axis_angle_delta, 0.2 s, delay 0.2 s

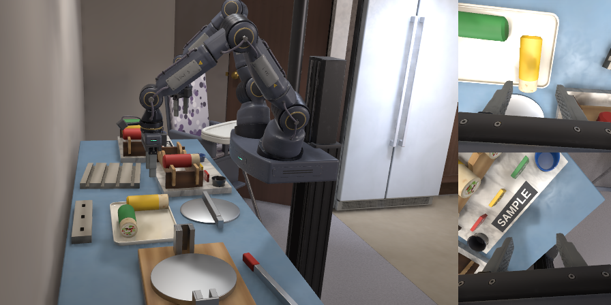R 322 -403 171, 0 0 -100, -68 -74 0, 65. L 524 245 133, 0 -1 -100, 3 -100 1, 65. Base. Camera 668 1553 590, -27 -92 -29, -96 27 6

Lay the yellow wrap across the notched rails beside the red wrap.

right position: 0.0 0.0 0.0
left position: 1.0 1.3 -5.2; rotation: 0.45 -0.89 -0.03 0.3
base: 0.0 0.0 0.0
